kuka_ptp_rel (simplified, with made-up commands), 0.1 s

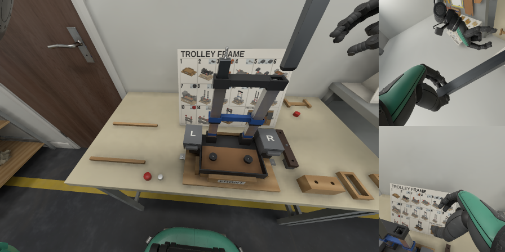R joints 125 88 -78 115 105 -63 44, 503 -275 1116, 15 57 -81, 99 -6 14, 44, tips 15 17 124, 24 76 125, 6 76 125, -10 40 66, -21 39 59. L joints 132 7 -55 93 56 -76 -27, 466 -142 1350, 97 -2 -22, 1 100 -3, 18, tips 16 -30 124, 24 -63 126, 6 -63 125, -10 -43 56, -22 -42 51. Torso joints 157. Base. Head 5 35. Camera 191 7 1194, 66 7 -75, 9 -100 -2

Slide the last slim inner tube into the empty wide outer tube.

R: PTP_REL {A1 -0.03, A2 -0.08, A3 -0.03, A4 -0.12, A5 0.00, A6 0.02, A7 -0.04}
R: GRIP(43.9)
L: PTP_REL {A1 -0.63, A2 -0.05, A3 -0.95, A4 1.24, A5 -1.67, A6 0.07, A7 1.29}
L: GRIP(3.3)
L: SET_thumb({thumb_x -0.9, thumb_y 1.1, thumb_z 0.0})
L: SET_index({index_x 0.1, index_y -0.9, index_z 1.0})
